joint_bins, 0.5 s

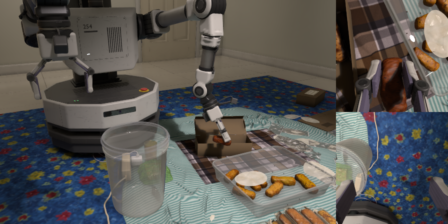R joints 129 -1 62 0 -67 1, 677 -248 434, 0 0 -100, 0 -100 0, 96. L joints 108 11 114 23 37 -154, 521 360 127, 43 28 -86, 81 -55 22, 31. Torso joints 22. Camera 1297 -309 611, -83 43 -35, 46 89 0

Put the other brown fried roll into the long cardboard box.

128 128 128 128 128 128 255 114 120 148 180 148 110 77 128
